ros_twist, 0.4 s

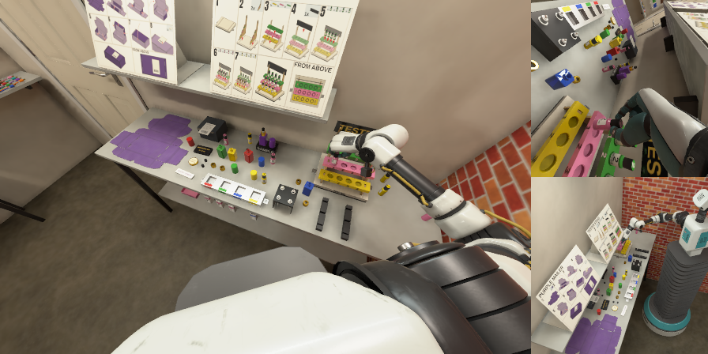R 459 -414 179, 34 -28 -90, 64 77 0, 6, tips 16 31 124, 15 60 126, 7 45 63, -10 42 56, -22 41 51. Base. Head -14 55. Camera 61 -24 711, 55 -14 -82, -24 -97 0

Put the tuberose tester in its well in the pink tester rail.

twist: {linear: {x: 0.000, y: -0.084, z: 0.012}, angular: {x: 0.14, y: -0.06, z: 0.99}}
gripper: {position: 0.000}
thumb: {thumb_x: 0.000, thumb_y: 0.000, thumb_z: 0.000}
index: {index_x: 0.000, index_y: 0.000, index_z: 0.000}
middle: {middle_x: 0.000, middle_y: 0.000, middle_z: 0.000}
ring: {ring_x: 0.000, ring_y: 0.000, ring_z: 0.000}
little: {little_x: 0.000, little_y: 0.000, little_z: 0.000}
cmd_vel: {linear: {x: 0.000, y: 0.000}, angular: {z: 0.000}}
head: {pan: 0.00, tilt: 0.00}
